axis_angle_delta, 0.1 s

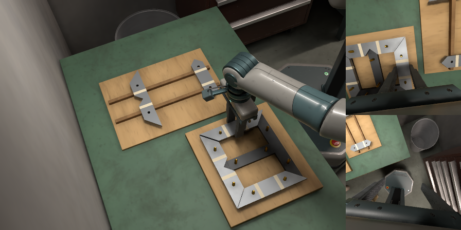R 361 -35 293, 0 0 -100, 0 -100 0, 128. L 399 494 46, -1 1 -100, 48 -88 -1, 43. Base. Camera 448 1058 998, 12 -52 -84, -99 -12 -7

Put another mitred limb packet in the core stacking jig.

right position: 0.0 0.0 0.0; rotation: 0.26 -0.97 -0.03 0.1
left position: 0.0 0.0 -0.5; rotation: -0.56 -0.82 0.08 0.1; gripper: 3.2
base: 0.0 0.0 0.0
